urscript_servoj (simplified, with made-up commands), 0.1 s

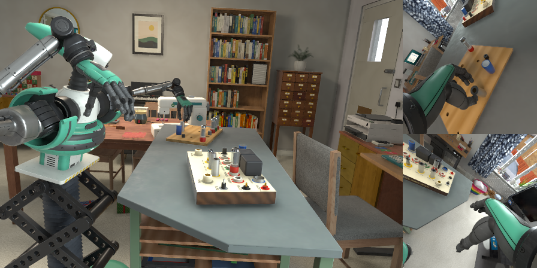R joints 137 91 -72 128 -79 104 -142, 343 -327 287, 1 0 -100, 100 0 1, 96, tips 15 -12 123, 21 106 124, 4 106 125, -13 107 122, -28 104 102. L joints 111 102 -87 64 119 -92 -75, 334 658 90, 0 0 -100, -76 65 0, 33, tips 15 -23 124, 23 -71 125, 6 -71 126, -10 -40 66, -21 -39 60. Torso joints 197. Base. Camera 684 -1038 433, -13 96 -24, 99 15 5
right: servoj([2.3944, 1.5887, -1.2500, 2.2254, -1.3801, 1.8146, -2.4836])
right: rq_move(0)
right: set_thumb([0.015, -0.012, 0.123])
right: set_index([0.021, 0.106, 0.124])
right: set_middle([0.004, 0.106, 0.125])
right: set_ring([-0.013, 0.107, 0.122])
right: set_little([-0.028, 0.104, 0.102])
left: servoj([1.9335, 1.7805, -1.5142, 1.1179, 2.0709, -1.6110, -1.3016])
left: rq_move(166)
left: set_thumb([0.015, -0.023, 0.124])
left: set_index([0.023, -0.071, 0.125])
left: set_middle([0.006, -0.071, 0.126])
left: set_ring([-0.010, -0.040, 0.066])
left: set_little([-0.021, -0.039, 0.060])
set_torso([0.197])
set_base([0.000, 0.000, 0.0000])

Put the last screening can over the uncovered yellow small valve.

left: servoj([1.9186, 1.7893, -1.5502, 1.1253, 2.0958, -1.5732, -1.3242])
left: rq_move(175)
left: set_thumb([0.015, -0.025, 0.124])
left: set_index([0.023, -0.069, 0.125])
left: set_middle([0.006, -0.067, 0.125])
set_base([0.000, 0.000, -0.0001])
